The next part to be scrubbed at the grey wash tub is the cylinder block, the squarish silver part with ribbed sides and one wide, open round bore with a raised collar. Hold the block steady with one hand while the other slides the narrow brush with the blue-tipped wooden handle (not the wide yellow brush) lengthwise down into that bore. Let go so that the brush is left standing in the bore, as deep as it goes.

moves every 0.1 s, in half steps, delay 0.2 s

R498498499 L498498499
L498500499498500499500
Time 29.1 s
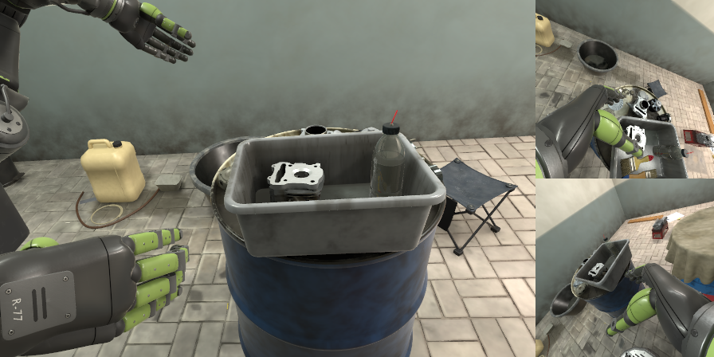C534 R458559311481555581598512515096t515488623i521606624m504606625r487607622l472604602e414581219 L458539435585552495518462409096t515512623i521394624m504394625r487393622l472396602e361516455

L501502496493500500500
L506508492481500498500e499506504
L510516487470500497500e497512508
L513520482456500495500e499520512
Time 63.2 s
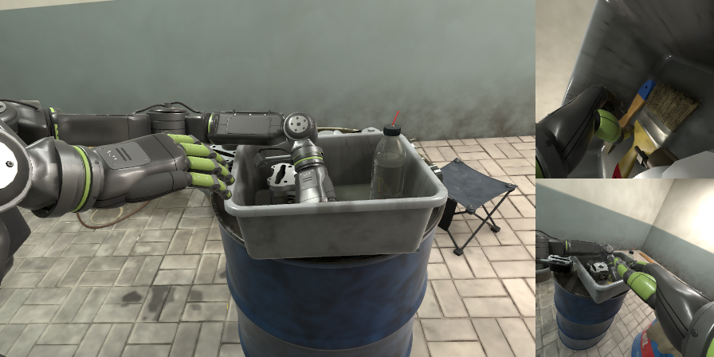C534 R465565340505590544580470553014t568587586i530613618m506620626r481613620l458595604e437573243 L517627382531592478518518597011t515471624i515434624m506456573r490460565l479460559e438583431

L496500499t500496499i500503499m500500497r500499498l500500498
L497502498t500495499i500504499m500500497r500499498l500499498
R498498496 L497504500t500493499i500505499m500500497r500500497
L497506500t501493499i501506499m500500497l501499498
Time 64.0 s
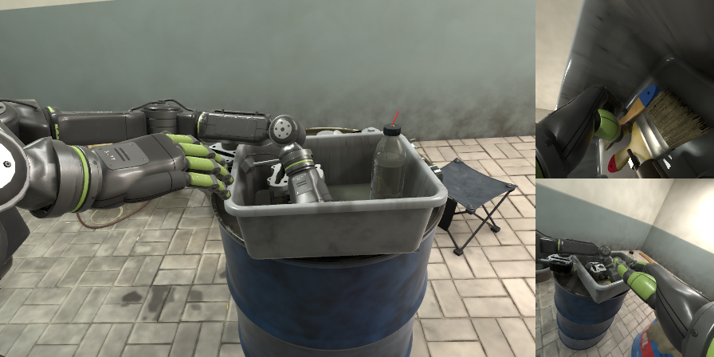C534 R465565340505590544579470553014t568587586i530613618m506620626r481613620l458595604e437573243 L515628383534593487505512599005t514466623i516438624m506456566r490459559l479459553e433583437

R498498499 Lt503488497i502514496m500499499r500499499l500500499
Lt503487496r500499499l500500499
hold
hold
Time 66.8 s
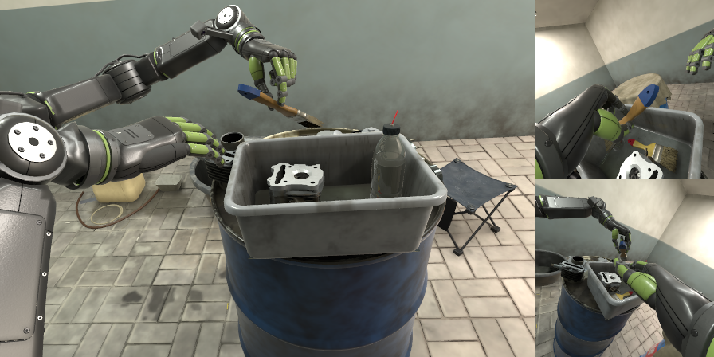C534 R461569362510588546568460562014t568587586i530613618m506620626r481613620l458596604e442574256 L498565414511582444433548557005t516466623i516439625m506455563r490458557l478458551e411565460

R472514597502482481500e508506582 L462482554470468523500
R473514598503482482500e504508581 L459486554469468524500
R473516598502484484500e503492575 L458490556471468525500
R475518596502484484500e506462562 L458492559471468525500
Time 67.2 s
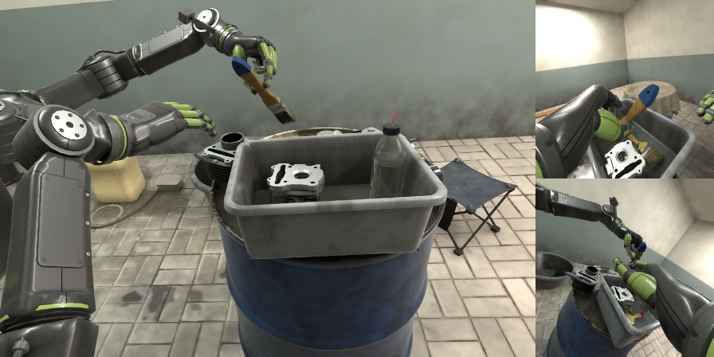C534 R455572385515586548553452570014t568587586i530613618m506620626r481613620l458596604e446576274 L491561426513569429414543527005t516466623i516439625m506455563r490458557l478458551e395562466

R479526590504486485500e504446554 L455494559470468523500
R487536580504488488500e500452553 L454496558470468523500
R491542568503490490500e494484551 L452496559472470524500
R497548560502492491500e488518552 L452498559472470524500t501487496i502514495m500500499r500499499e436484494
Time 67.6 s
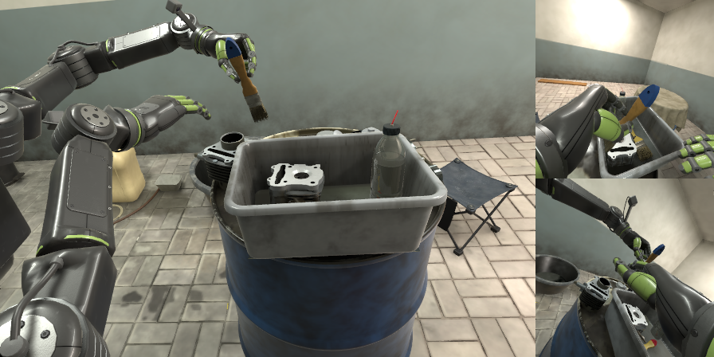C534 R451578407519584551539446574014t568587586i530613618m506620626r481613620l458596604e447569289 L482560440521554419404529495005t516466623i516439625m506455563r490458557l478458551e377556469

R501552551502494494500 L456500555473472522500e442502494
R503552542502496497500 L462500544477476517500e456506495
R507552538502498497500 L470500533482482514500e466502495
R507552533501498498500 L479500521490488510500e478502496
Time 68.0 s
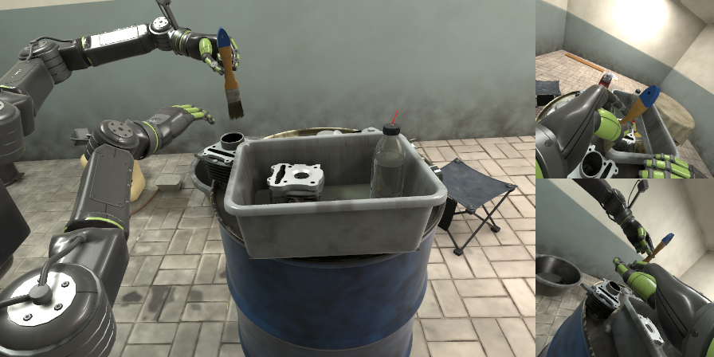C534 R451589420521582553531443576014t568587586i530613618m506620626r481613620l458596604e445570299 L472559452532541414405508469005t515467623i516439625m506455563r490457556l478458551e362552468

R505548529501498498500 L487498510495494506500
R505540526501498498500
R503530520501498498500
R502520511
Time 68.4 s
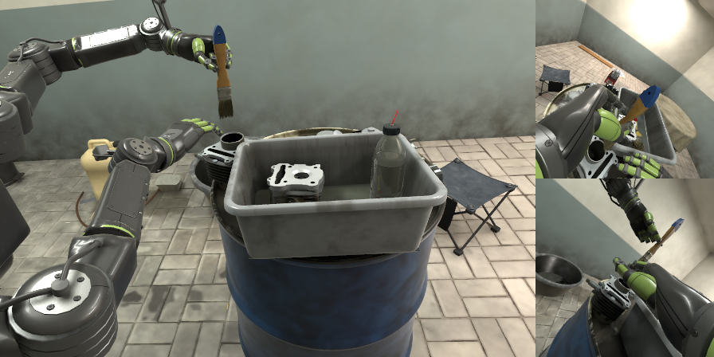C534 R453601428521582554529442576014t568587586i530613618m506620626r481613620l458596604e441577306 L469560457536536414408499461005t515467623i516439625m506455563r490457556l478458551e357552467

R499510504
hold
hold
hold
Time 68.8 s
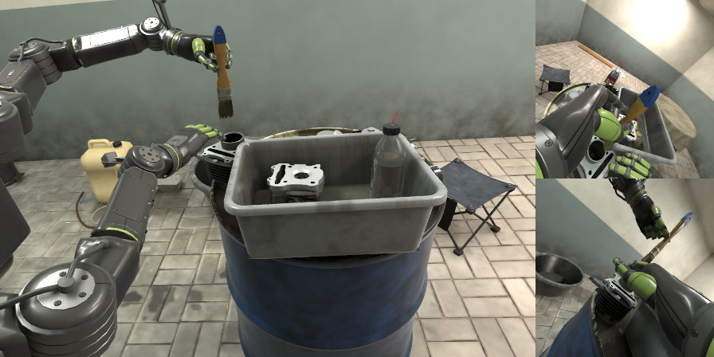C534 R453605431521581554528442577014t568587586i530613618m506620626r481613620l458596604e439580309 L469560457536537414408500461005t515467623i516439625m506455563r490457556l478458551e357552467

hold
hold
R500496497
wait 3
R501506498501498498500
R506522502502496497500
R508534503504494495500
R508536503505492496500
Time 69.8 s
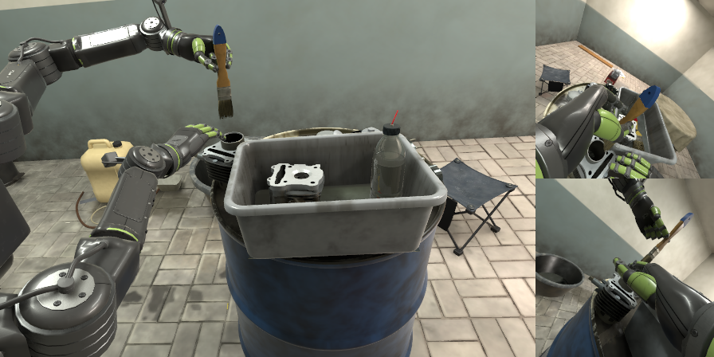C534 R454605431521581554527442576014t568587586i530613618m506620626r481613620l458596604e439580309 L469560457536537414408500461005t515467623i516439625m506455563r490457556l478458551e357552467

R506534502504494498500
R503528500
R498520499
R498514499
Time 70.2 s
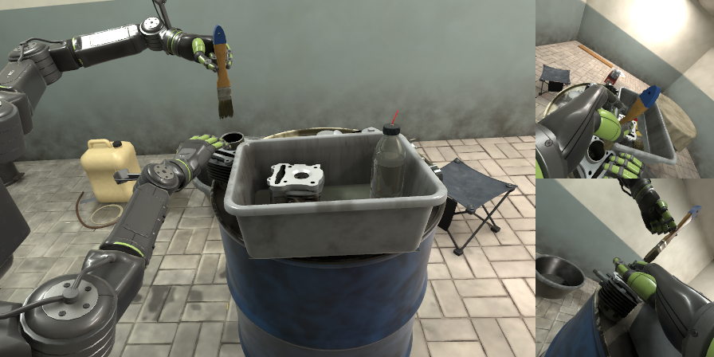C534 R456613432521579557522439576014t568587586i530613618m506620626r481613620l458596604e437585309 L469560457536537414408500461005t515467623i516439625m506455563r490457556l478458551e357552467

R498508499
R498506499
hold
R498502496
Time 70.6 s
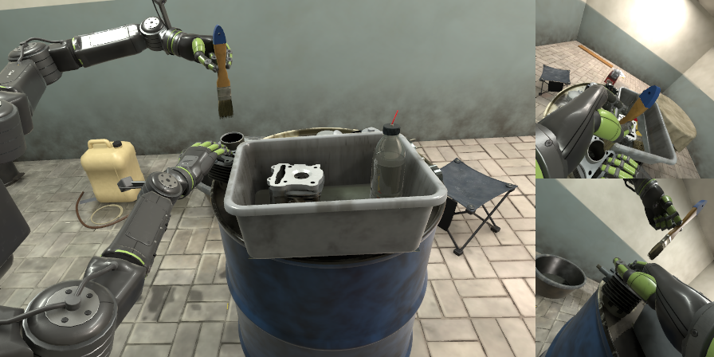C534 R456617432521579558522439576014t568587586i530613618m506620626r481613620l458596604e436588310 L469560457536537414408500461005t515467623i516439625m506455563r490457556l478458551e357552467

hold
hold
R498498499
hold
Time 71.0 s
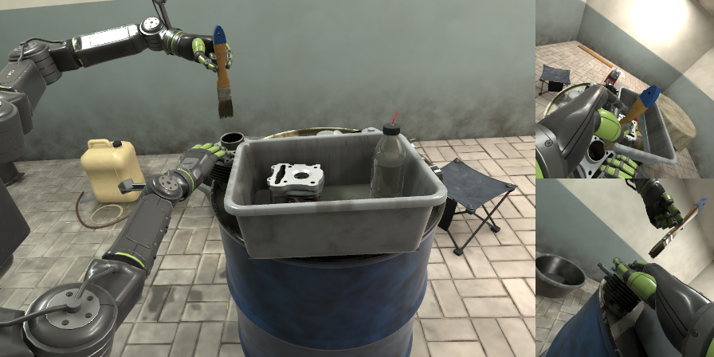C534 R456619432521579558522439576014t568587586i530613618m506620626r481613620l458596604e436589310 L469560457536537414408500461005t515467623i516439625m506455563r490457556l478458551e357552467

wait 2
R498500499
R498502499
R497502498
R497502498
R500502497
R500502497i499498501
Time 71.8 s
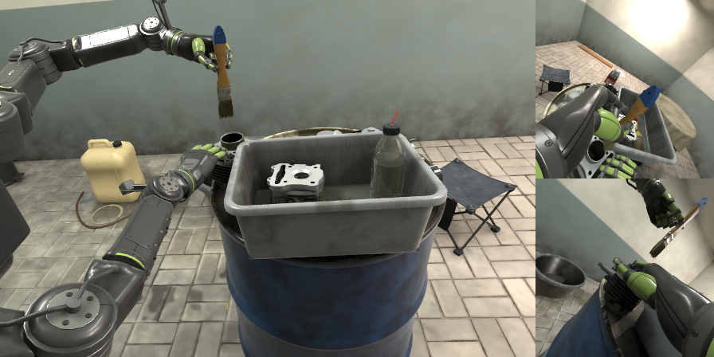C534 R456619432521579558522439576014t568587586i530613618m506620626r481613620l458596604e435590310 L469560457536537414408500461005t515467623i516439625m506455563r490457556l478458551e357552467

hold
Ri499497502
R498500499500500500500
Ri500496502
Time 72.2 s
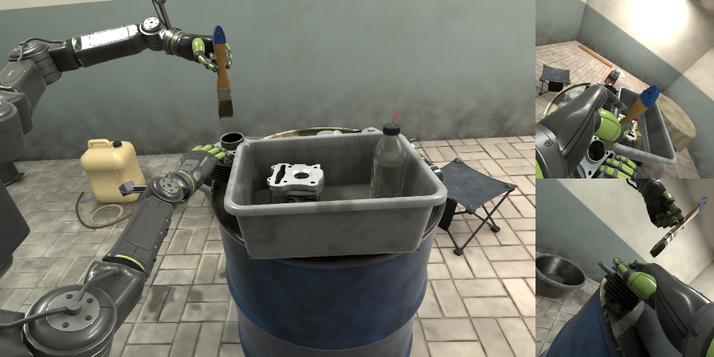C534 R456620432521579558522439576015t568587586i530614618m506620626r481613620l458596604e435590310 L469560457536537414408500461005t515467623i516439625m506455563r490457556l478458551e357552467

hold
Ri500495502 L498504499
L497514500500500497500
R500502497i499495502 L496526502e499520502
